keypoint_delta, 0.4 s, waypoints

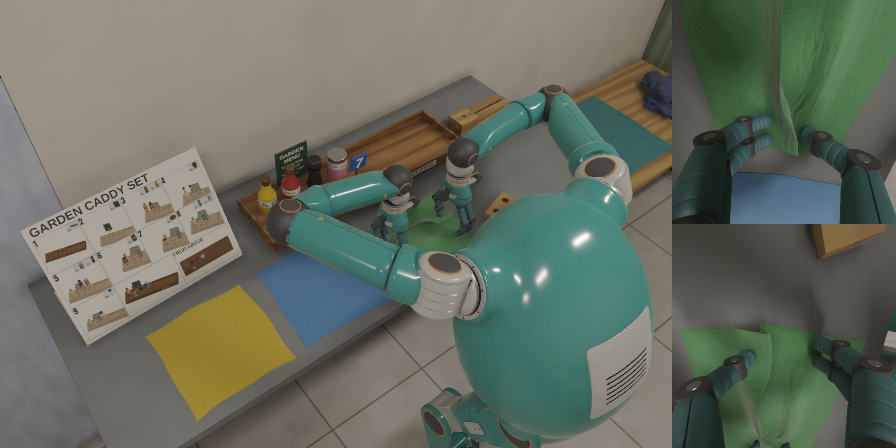R 297 1235 1123, 0 100 -3, 60 -2 -80, 62, tips 0 -40 146, 12 39 147, -12 39 147. L 134 1237 1040, 0 100 1, 59 1 -81, 29, tips 0 26 144, 12 -22 146, -12 -20 145. Base. Camera 2074, 0 74 67, 100 0 0

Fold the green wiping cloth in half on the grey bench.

R500500500497500504503500497t500499500i500500500m500501500 L500500501502500494496500502t500507501i500496501m500495502 B500500500
